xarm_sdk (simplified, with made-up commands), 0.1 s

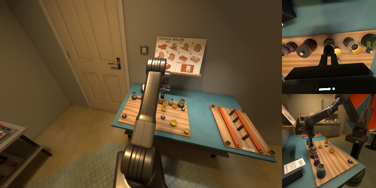R 683 -254 870, 0 0 -100, -28 -96 0, 10. Base. Camera -82 -5 1540, 76 -3 -65, -4 -100 0
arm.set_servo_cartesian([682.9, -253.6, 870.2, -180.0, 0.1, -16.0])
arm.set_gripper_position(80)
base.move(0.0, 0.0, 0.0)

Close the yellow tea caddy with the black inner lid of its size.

arm.set_servo_cartesian([682.8, -252.8, 865.7, -180.0, 0.0, -16.0])
arm.set_gripper_position(3)
